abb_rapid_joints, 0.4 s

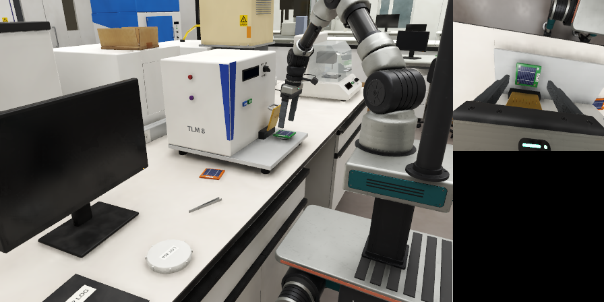R joints 41 40 -1 95 9 39 -49, 453 -357 130, 14 0 -99, 0 100 0, 104. Torso joints 240. Camera -70 996 574, 49 -79 -37, -86 -52 -2
MoveAbsJ [41.5,40.3,-0.8,94.8,9.2,39.4,-48.7], vmax, fine, tool0;
g_MoveTo 104.0;
Set_torso [240.1];

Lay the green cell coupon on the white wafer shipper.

MoveAbsJ [41.6,42.5,-0.6,94.5,9.4,37.6,-49.0], vmax, fine, tool0;
